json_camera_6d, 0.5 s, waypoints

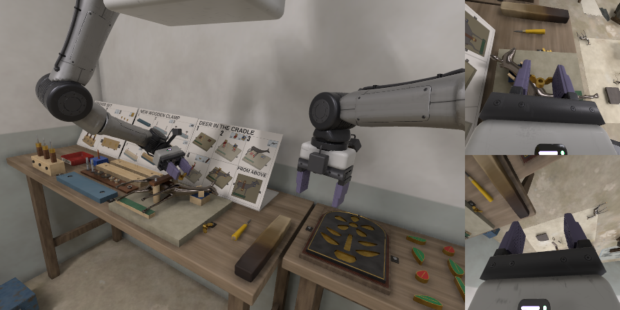R 188 80 523, -6 95 31, 72 26 -64, 70. L -173 57 830, 68 63 -38, -63 23 -75, 40. Base. Camera 467, 6 -95 -31
{"right": {"position": [0.188, 0.080, 0.523], "rotation": [0.688, -0.185, 0.702, 0.723, 0.257, -0.641], "gripper": 0.070}, "left": {"position": [-0.173, 0.057, 0.830], "rotation": [0.379, -0.746, -0.548, -0.627, 0.229, -0.745], "gripper": 0.040}, "base": [0.000, 0.000, 0.000]}

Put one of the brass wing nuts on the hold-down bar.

{"right": {"position": [0.188, 0.080, 0.523], "rotation": [0.688, -0.185, 0.702, 0.723, 0.257, -0.641], "gripper": 0.070}, "left": {"position": [-0.214, 0.016, 0.890], "rotation": [0.092, -0.941, -0.327, -0.325, 0.282, -0.903], "gripper": 0.030}, "base": [0.000, 0.000, 0.000]}
